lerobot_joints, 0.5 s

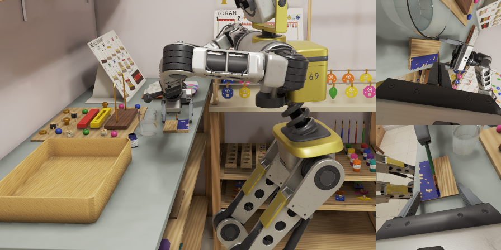R joints 84 99 -113 115 -47 52 -92, 300 -301 17, 13 73 -67, 98 -18 0, 89. L joints 100 1 -114 100 -66 15 70, 315 -212 88, -14 -77 -63, -11 -62 78, 5. Torso joints 317. Base. Camera 505 1539 591, -13 -94 -31, -99 14 -4
{"right_j1.pos": 84.5, "right_j2.pos": 98.7, "right_j3.pos": -112.7, "right_j4.pos": 115.4, "right_j5.pos": -46.9, "right_j6.pos": 51.7, "right_j7.pos": -91.6, "right_grip.pos": 81, "left_j1.pos": 100.3, "left_j2.pos": 1.4, "left_j3.pos": -113.6, "left_j4.pos": 99.6, "left_j5.pos": -66.0, "left_j6.pos": 15.1, "left_j7.pos": 70.0, "left_grip.pos": 5, "t1.pos": 317.2, "forward.pos": 0.0, "left.pos": 0.0, "turn_left.pos": 0.0}

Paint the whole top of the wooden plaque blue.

{"right_j1.pos": 84.5, "right_j2.pos": 98.8, "right_j3.pos": -112.7, "right_j4.pos": 115.3, "right_j5.pos": -46.8, "right_j6.pos": 51.8, "right_j7.pos": -91.8, "right_grip.pos": 72, "left_j1.pos": 100.8, "left_j2.pos": 5.9, "left_j3.pos": -114.0, "left_j4.pos": 103.0, "left_j5.pos": -65.9, "left_j6.pos": 16.5, "left_j7.pos": 68.4, "left_grip.pos": 0, "t1.pos": 317.1, "forward.pos": -0.2, "left.pos": 0.0, "turn_left.pos": 0.0}
